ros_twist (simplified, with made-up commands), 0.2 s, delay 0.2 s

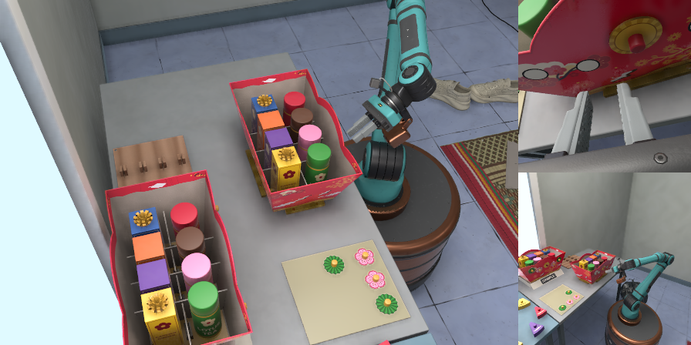R 335 64 118, 84 -12 -53, -29 -92 -26, 26. Base. Camera 1160 734 1188, -38 -51 -77, -81 59 1

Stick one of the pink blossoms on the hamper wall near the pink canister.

twist: {linear: {x: 0.085, y: 0.217, z: -0.021}, angular: {x: 0.08, y: 0.33, z: 0.02}}
gripper: {position: 0.026}
cmd_vel: {linear: {x: 0.000, y: 0.000}, angular: {z: 0.00}}
